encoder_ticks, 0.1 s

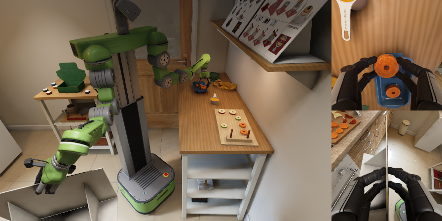R joints 37 12 82 22 75 144 -91, 362 -623 1124, -44 -53 -72, -87 45 20, 0, tips 18 -6 145, 18 7 145, -18 8 145, -18 -5 145. L joints 88 10 61 37 53 -138 4, 101 696 934, 0 -1 -100, -77 -64 0, 41, tips 19 28 146, 18 -29 146, -18 -29 146, -18 28 146. Torso joints 730. Base. Camera 947 -553 1662, -62 56 -55, 70 72 -5
2468,2190,2985,2297,2905,3690,1010,0,18,-6,145,18,7,145,-18,8,145,-18,-5,145,3048,2161,2739,2467,2651,475,2098,41,19,28,146,18,-29,146,-18,-29,146,-18,28,146,730,0,0,2048

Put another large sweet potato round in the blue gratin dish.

2467,2190,2987,2297,2904,3691,1010,0,18,7,138,17,-16,131,-18,-15,131,-19,12,137,3101,2255,2639,2447,2607,530,2009,26,18,20,144,18,-17,143,-18,-16,144,-18,15,144,730,0,0,2048
